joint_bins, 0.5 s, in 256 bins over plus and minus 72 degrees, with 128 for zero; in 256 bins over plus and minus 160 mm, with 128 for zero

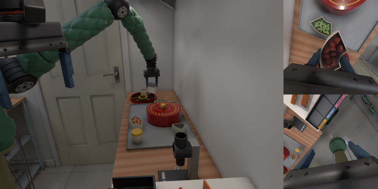R joints 113 22 -85 104 -66 97 -96, 637 80 1306, 0 0 -100, 0 -100 0, 110. L joints 134 38 110 89 45 50 -150, 310 1006 991, 0 0 -100, -71 -70 0, 58. Torso joints 688. Base. Camera 983 -77 1411, -54 76 -35, 83 56 -5

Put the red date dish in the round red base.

128 128 128 128 128 128 128 255 129 149 128 107 119 130 109 113 128 128 128 128
